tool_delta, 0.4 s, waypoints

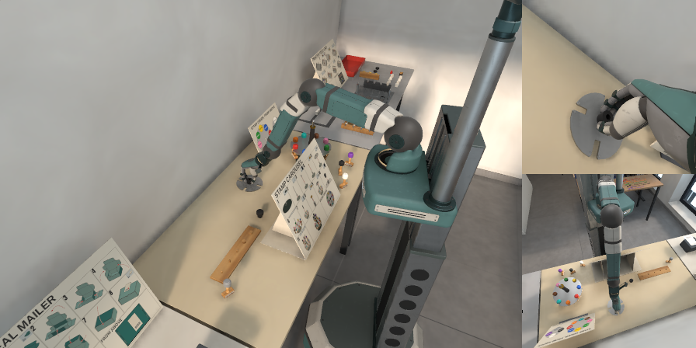R -46 1118 1413, 0 100 0, -79 0 61, 18, tips 15 30 124, 24 62 125, 6 65 125. Base. Camera 1139, 0 61 79, 100 -1 0

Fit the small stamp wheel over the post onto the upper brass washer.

R472490425500500506485t501518494i498491497m500491496 B500500500
